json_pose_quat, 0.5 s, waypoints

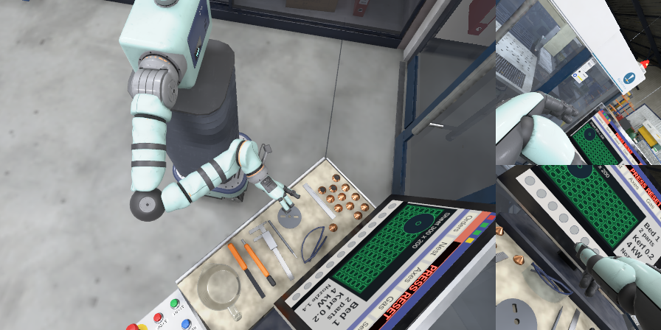R 403 -419 115, 30 -23 -93, 73 -57 38, 0, tips 54 81 67, 19 65 87, 4 68 92. L 334 87 498, 6 -100 8, -99 -5 14, 81, tips 13 10 103, 18 -89 104, 3 -89 105. Camera 357 -670 1111, -7 33 -94, 98 21 0
{"right": {"position": [0.403, -0.419, 0.115], "rotation": [0.172, 0.882, 0.430, 0.085], "gripper": 0.000, "thumb": [0.054, 0.081, 0.067], "index": [0.019, 0.065, 0.087], "middle": [0.004, 0.068, 0.092]}, "left": {"position": [0.334, 0.087, 0.498], "rotation": [0.540, 0.526, -0.430, 0.497], "gripper": 0.081, "thumb": [0.013, 0.010, 0.103], "index": [0.018, -0.089, 0.104], "middle": [0.003, -0.089, 0.105]}}

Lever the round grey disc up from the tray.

{"right": {"position": [0.457, -0.442, 0.054], "rotation": [0.219, 0.872, 0.424, 0.106], "index": [0.019, 0.059, 0.084], "middle": [0.004, 0.061, 0.089]}}
